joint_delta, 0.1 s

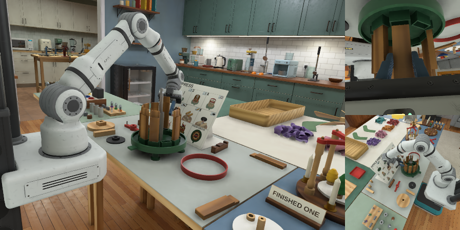R joints -13 42 89 -19 95 -18, 512 28 150, -61 -46 -65, 60 -80 0, 35. Torso joints 409. Base. Camera -151 -797 428, 63 73 -26, 77 -63 7

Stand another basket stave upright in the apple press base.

R500504499500497501490 B500500500
